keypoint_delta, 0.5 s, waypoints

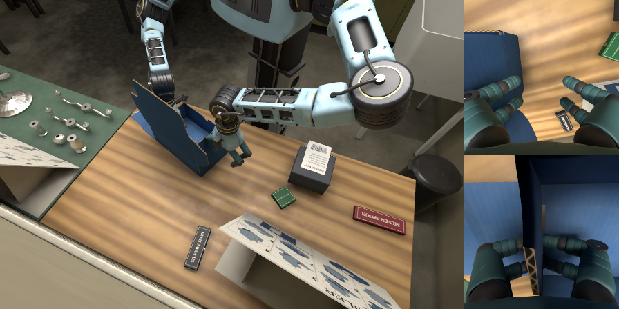R -230 778 618, -6 100 -6, 74 0 -67, 0, tips 19 -6 107, 19 6 107, -19 7 107, -19 -6 108. L -9 654 421, 0 100 0, 74 0 -67, 57, tips 19 36 119, 19 -36 119, -19 -36 119, -19 36 119. Base. Camera 776, 0 84 54, 100 0 0

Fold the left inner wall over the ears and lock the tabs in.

R500502500496499503503499497t500509493i500486489m500487489r500514488 L442535551502500499496500505t500500500i500500500m500500499r500500500 B500500500
